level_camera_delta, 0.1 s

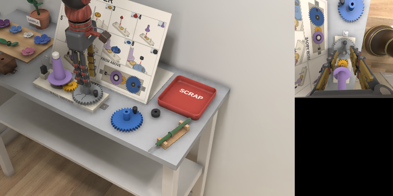R -185 765 932, 1 100 -1, -41 0 -91, 38. Base. Camera 873, 0 68 73, 100 0 0

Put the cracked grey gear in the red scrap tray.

R489528503501503501500 B500500500
